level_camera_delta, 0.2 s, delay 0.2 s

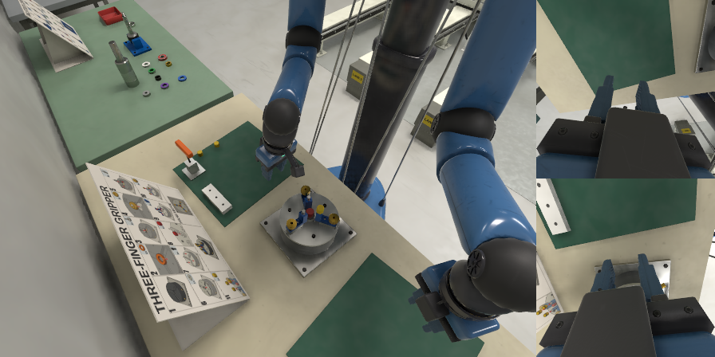R -15 620 463, -11 99 13, 75 0 66, 36. L 247 540 90, 0 100 0, -26 0 97, 35. Base. Camera 763, -4 82 57, 100 5 0

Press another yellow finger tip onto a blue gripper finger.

R436522569496500496500 L500500500500500500500 B500500500
